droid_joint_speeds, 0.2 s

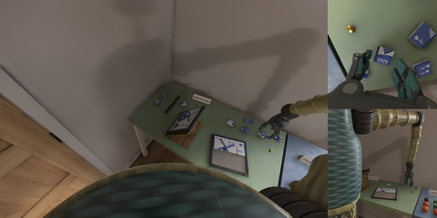R joints 126 62 -11 87 -48 -28 -124, 511 -788 50, 0 0 -100, 95 30 0, 63. Torso joints 820. Camera 127 -16 884, 63 -8 -77, -12 -99 0

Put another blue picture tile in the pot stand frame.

[-0.14, 0.00, 0.09, -0.04, 0.04, 0.03, 0.07, 0.44, -0.001]
